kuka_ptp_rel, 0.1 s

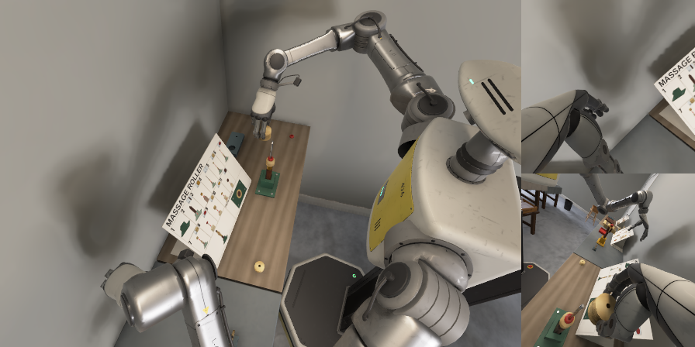R joints 78 76 -87 99 -48 54 111, 545 -217 327, 0 0 -100, 0 100 0, 41, tips 14 21 134, 25 79 135, 7 78 135, -11 47 60. L joints 23 53 -2 126 48 -98 36, 582 398 340, 0 0 -100, -100 0 0, 104, tips 9 10 133, 25 -112 135, 7 -113 135, -11 -113 131. Torso joints 839. Base. Camera 302 432 982, 21 -56 -80, -91 -40 4

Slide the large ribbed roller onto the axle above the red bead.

R: PTP_REL {A1 -0.05, A2 0.43, A3 -0.01, A4 0.90, A5 -0.25, A6 -0.35, A7 0.39}
R: GRIP(26.6)
